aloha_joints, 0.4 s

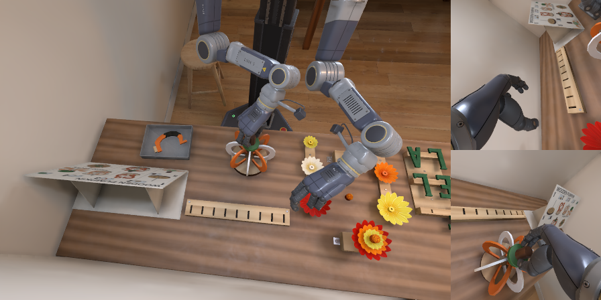R joints -29 34 -37 73 -18 -103 89, 447 74 182, -1 0 -100, 84 -53 0, 30, tips 14 24 124, 24 68 125, 6 69 124, -10 43 57, -22 42 51. L joints 11 33 18 74 36 -79 -86, 614 286 241, 40 5 -92, -58 79 -21, 71, tips 15 -4 124, 24 -90 125, 6 -89 125, -10 -40 66, -21 -39 60. Torso joints 754. Base. Camera 834 150 908, -39 -18 -90, -35 94 -4
[0.192, 0.582, 0.314, 1.294, 0.623, -1.378, -1.496, 0.74, 0.015, -0.004, 0.124, 0.024, -0.090, 0.125, 0.006, -0.089, 0.125, -0.010, -0.040, 0.066, -0.021, -0.039, 0.060, -0.506, 0.596, -0.639, 1.270, -0.310, -1.793, 1.550, 0.31, 0.014, 0.024, 0.124, 0.024, 0.068, 0.125, 0.006, 0.069, 0.124, -0.010, 0.043, 0.057, -0.022, 0.042, 0.051, 0.754, 0.000, 0.000, 0.000]

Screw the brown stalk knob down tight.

[0.193, 0.583, 0.314, 1.291, 0.623, -1.376, -1.498, 0.73, 0.015, -0.004, 0.124, 0.024, -0.090, 0.125, 0.006, -0.089, 0.125, -0.010, -0.040, 0.066, -0.021, -0.039, 0.060, -0.170, 0.388, -0.759, 1.566, -0.141, -1.354, 0.705, 0.37, 0.015, 0.022, 0.124, 0.024, 0.072, 0.125, 0.006, 0.072, 0.125, -0.010, 0.040, 0.065, -0.021, 0.039, 0.058, 0.754, 0.000, 0.000, 0.000]
